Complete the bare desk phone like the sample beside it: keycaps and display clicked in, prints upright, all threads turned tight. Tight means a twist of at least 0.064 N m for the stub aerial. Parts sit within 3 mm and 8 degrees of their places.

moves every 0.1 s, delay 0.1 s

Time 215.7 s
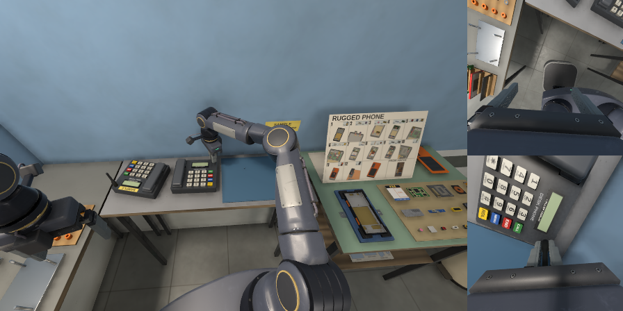C546 R477663400500600500448500585015e536592349 L418606286500600500594500535110e417540208

R500499499500516500500
R500499499500530500500
R500499499501544500500
R501499499501552500500
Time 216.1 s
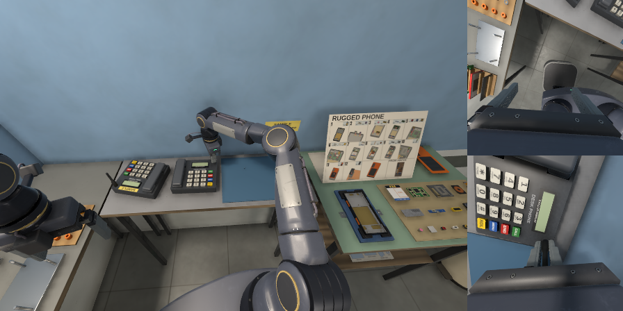C546 R477663400500600500476500597015e535590349 L418606286500600500594500535110e417540208

R501499499500554500500e497496498
R500499499500556500500
R500499499500556500500
R500499499500554500500
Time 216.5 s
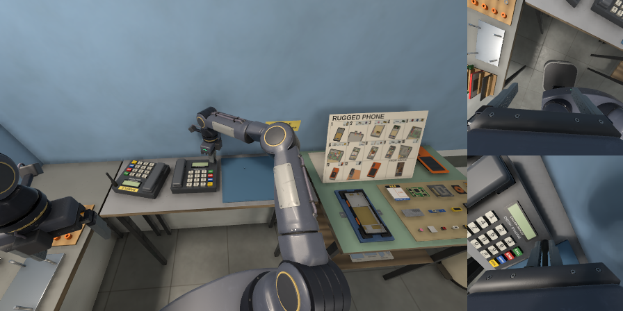C546 R477663400500600500553500585015e533588348 L418605286500600500594500535110e417540208

R500499499500554500500e498496497
R500499499500556500500
R500499499500555500500
R500499499500556500500
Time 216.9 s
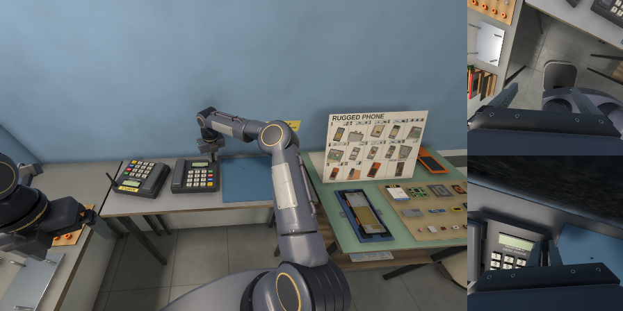C546 R477663400500600500597500522015e531585347 L418605286500600500594500535110e417540208

R500499499500555500500e496496498
R500499499501555500500
R500499499500555500500
R500499499500554500500
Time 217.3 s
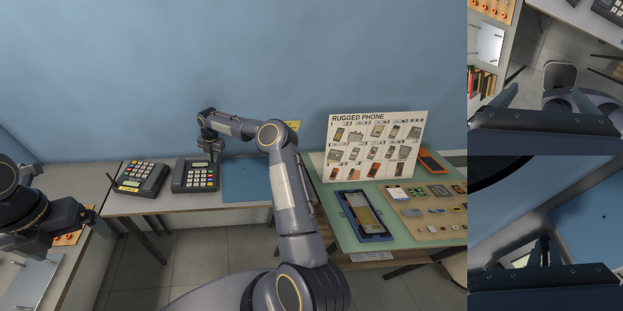C546 R477663400500600500585500447015e529583345 L418606286500600500594500535110e417540208

R500499499500556500500e494496497
R500499499500556500500
R500499499500556500500
R500499499500548500500
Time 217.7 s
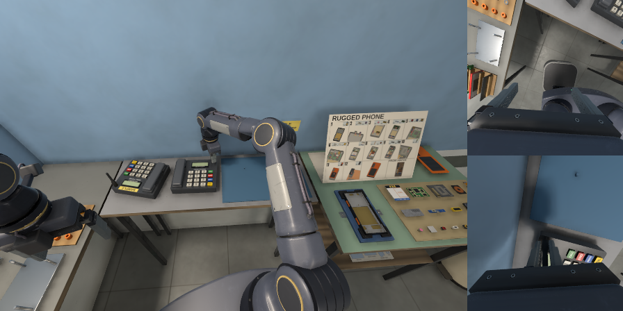C546 R477663400500600500520500402015e526580344 L418606286500600500594500535110e417540208

R500499499500535500500
R500499499500522500500
hold
R500499499500502500500
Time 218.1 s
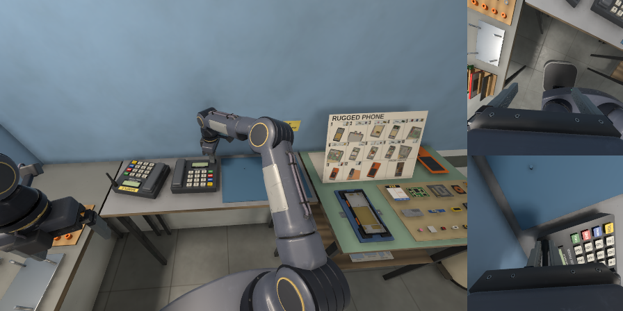C546 R477663400500600500476500403015e525579343 L418606286500600500594500535110e417540208

hold
R500499499500500500510
R500499499500499500508
hold
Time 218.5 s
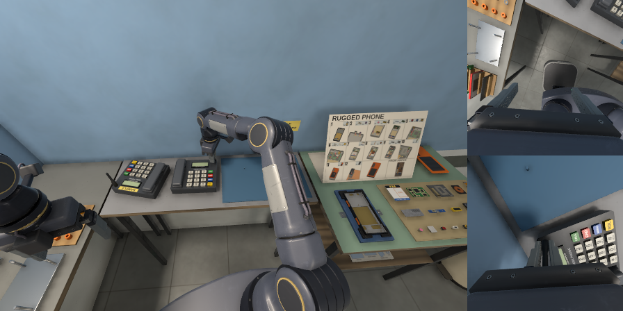C546 R477663400500600500475500403015e525579343 L418606286500600500594500535110e417540208

hold
hold
R501499500500494500500e504504502
R501499500500484500500
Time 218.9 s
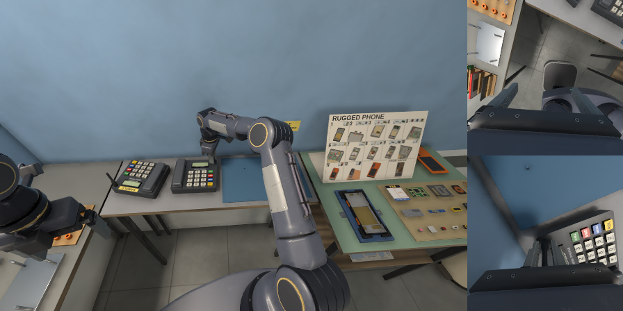C546 R477663400500600500476500403023e525580343 L418606286500600500594500535110e417540208

R501499499500470500500
R501499499500456500500
R501500499500448500500
R501500499500445500500
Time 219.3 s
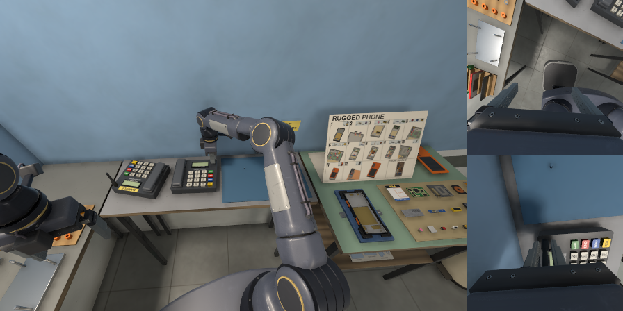C546 R477663400500600500524500403023e527581344 L418606286500600500594500535110e417540208

R500500499500444500500e508509504
R500499499500444500500
R501499499500446500500
R501498499500445500500
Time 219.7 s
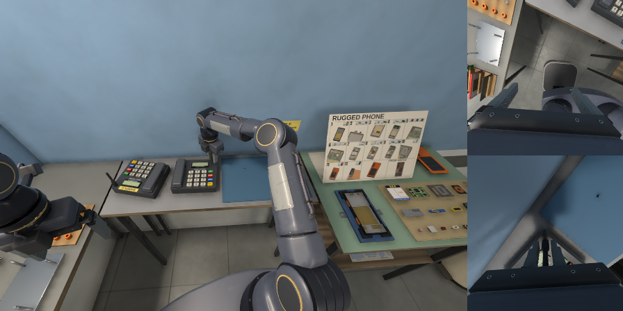C546 R477663400500600500587500450023e530584346 L418605286500600500594500535110e417540208

R501499499500445500500
R501500500500445500500
R500500499500445500500e506509504
R500499499500445500500
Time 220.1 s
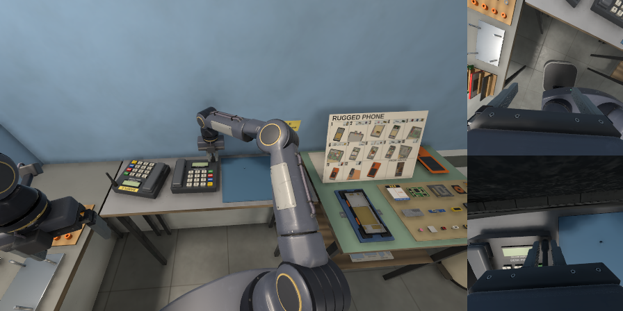C546 R477663400500600500596500527023e532586347 L418605286500600500594500535110e417540208

R501499499500445500500
R501499499500444500500
R500499499500444500500
R500499499500446500500e504509503
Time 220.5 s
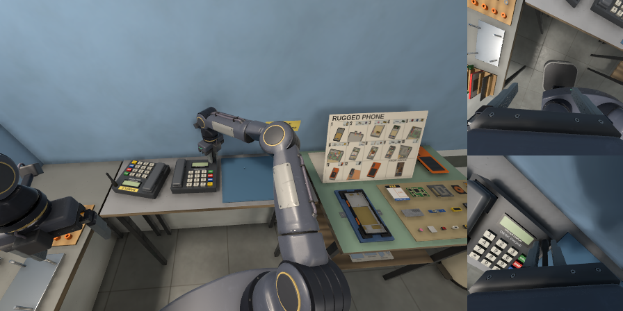C546 R477663400500600500548500588023e534588348 L418605286500600500594500535110e417540208

R501500499500445500500
R501500499500445500500
R500499499500453500500
R501499500500464500500
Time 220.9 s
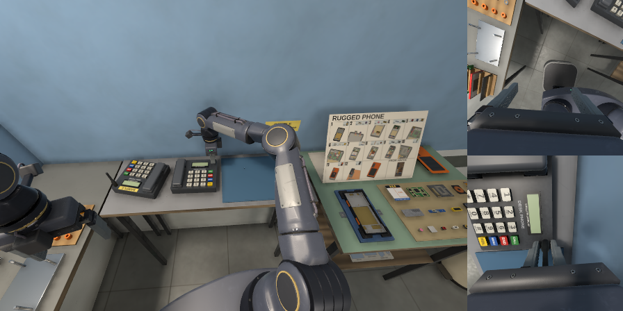C546 R477663400500600500472500596023e535591349 L418605286500600500594500535110e417540208

R501499499500478500500
hold
R500499499
hold
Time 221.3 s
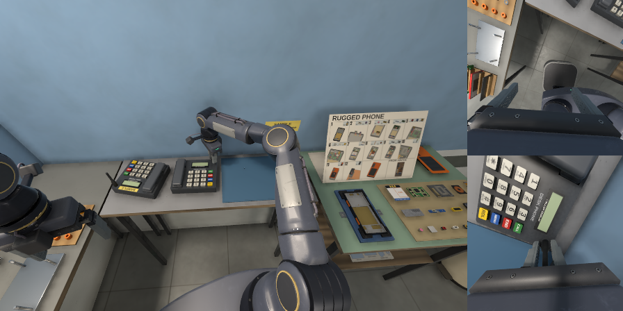C546 R477663400500600500448500585023e535591349 L418605286500600500594500535110e417540208

R500499499500500500487
R501499499
hold
hold
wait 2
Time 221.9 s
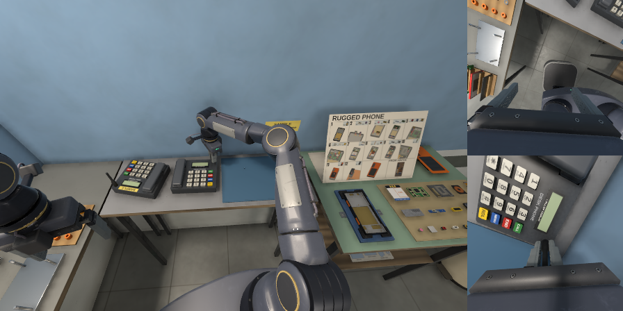C546 R477663400500600500448500585015e535591349 L418605286500600500594500535110e417540208

hold
R500499499500506500500
R500499499500515500500
R500499499501529500500e500500500
R500499499501542500500
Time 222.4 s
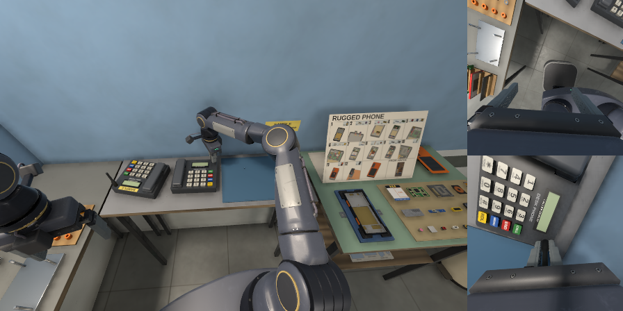C546 R477663400500600500461500592015e535591349 L418605286500600500594500535110e417540208

R500499499500549501500
R500499499500552501500
R500499499500552500500
R500499499500552500500e496497499
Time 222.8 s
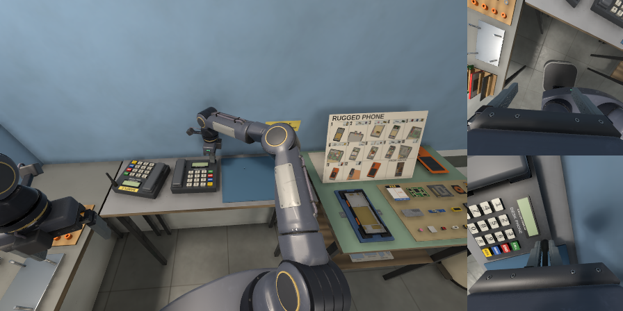C546 R477663400500600500530500595015e534588348 L418605286500600500594500535110e417540208

R500499499500552500500
R500499499500552500500
R500499499500552500500
R500499499500551500500
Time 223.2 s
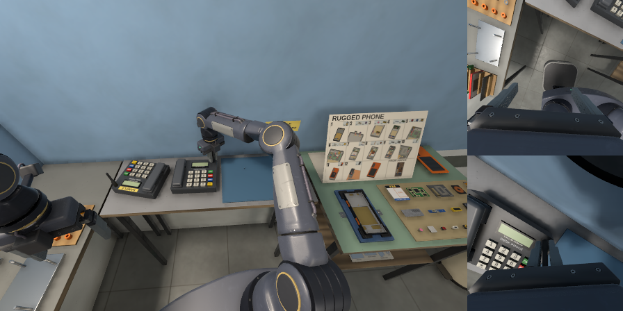C546 R477663400500600500587500549015e532586347 L418606286500600500594500535110e417540208

R500499499500552500500e497497498
R500499499500551500500
R500499499500553500500
R500499499500552500500
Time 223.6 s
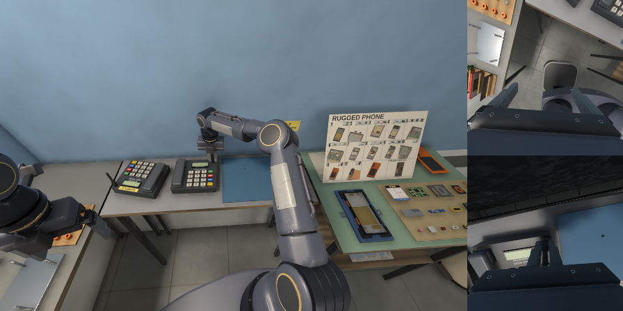C546 R477663400500600500597500478015e530584346 L418606286500600500594500535110e417540208

R500499499500547500500
R500499499500540500500
R500499499500534500500e498500499
R500499499500531500500
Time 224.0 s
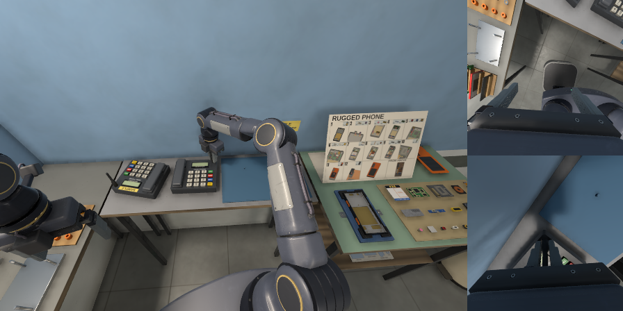C546 R477663400500600500565500424015e528582345 L418606286500600500594500535110e417540208

R500499499500526500500
R500499499500495500500
hold
hold
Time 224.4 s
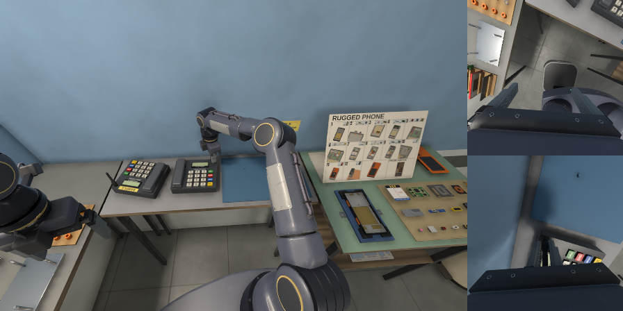C546 R477663400500600500554500416015e528582345 L418605286500600500594500535110e417540208

hold
hold
R501499499500521500500
R501499499500538500500
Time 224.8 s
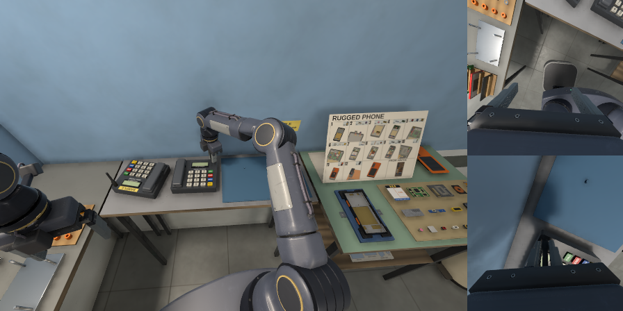C546 R477663400500600500547500412015e528582345 L418605286500600500594500535110e417540208

R501499499500532500500
hold
R501499499500503500500
hold
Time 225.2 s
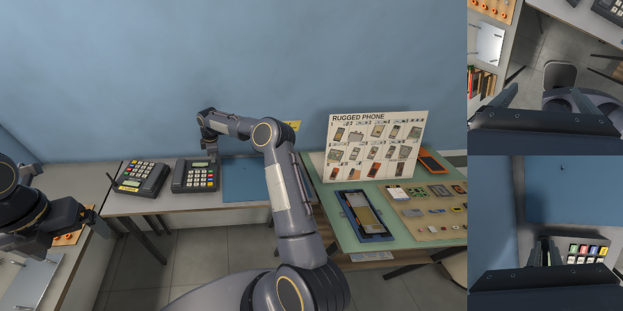C546 R477663400500600500521500402015e527581344 L418605286500600500594500535110e417540208

R501499499500500500540
R501499499500500500540
R501499499500500500540
R501499499500500500540
R501499499500500500540
R501499499500500500534
hold
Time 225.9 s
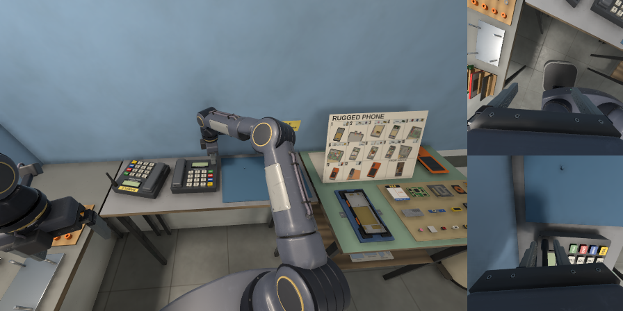C546 R477663400500600499521499402048e527581344 L418605286500600500594500535110e417540208

hold
hold
hold
hold
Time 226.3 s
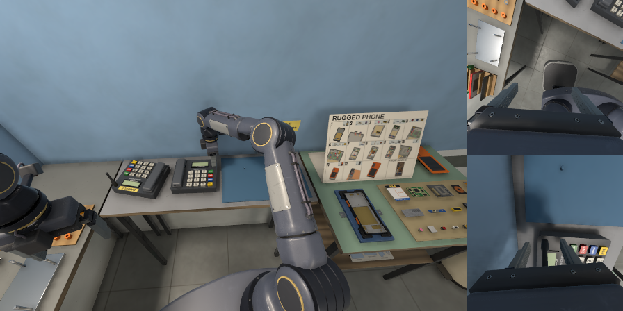C546 R477663400500600499521499402060e527581344 L418605286500600500594500535110e417540208

R501493499
R501484499
R500466499e502490495
R500449499e501485493
R501438499e499482490
